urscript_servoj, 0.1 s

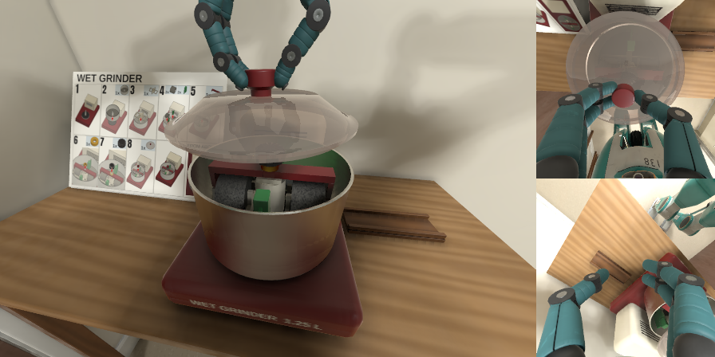R joints 86 91 -61 136 -77 87 124, 325 -262 237, 0 1 -100, -54 84 0, 46, tips 0 -32 146, 12 31 146, -12 31 147. L joints 106 36 -67 99 -81 97 -16, 409 -8 271, 0 1 -100, -21 -98 -1, 21, tips 0 18 145, 12 -19 146, -12 -20 146. Torso joints 466. Base. Head -2 32. Camera 197 -4 276, 85 -4 -53, -4 -100 0
servoj([1.4923, 1.5831, -1.0645, 2.3773, -1.3429, 1.5117, 2.1578]) # right
rq_move(162) # right
set_thumb([0.000, -0.032, 0.146]) # right
set_index([0.012, 0.031, 0.146]) # right
set_middle([-0.012, 0.031, 0.147]) # right
servoj([1.8420, 0.6318, -1.1663, 1.7308, -1.4164, 1.6938, -0.2722]) # left
rq_move(213) # left
set_thumb([0.000, 0.018, 0.145]) # left
set_index([0.012, -0.019, 0.146]) # left
set_middle([-0.012, -0.020, 0.146]) # left
set_torso([0.466])
set_base([0.000, 0.000, 0.0000])
set_head([-0.0425, 0.5586])

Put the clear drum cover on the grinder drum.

servoj([1.4927, 1.5824, -1.0641, 2.3776, -1.3426, 1.5114, 2.1590]) # right
servoj([1.8169, 0.6004, -1.1907, 1.7318, -1.4548, 1.6608, -0.2562]) # left
rq_move(242) # left
set_thumb([0.000, -0.014, 0.127]) # left
set_index([0.012, 0.007, 0.135]) # left
set_middle([-0.012, 0.006, 0.135]) # left
set_base([0.000, 0.000, 0.0001])
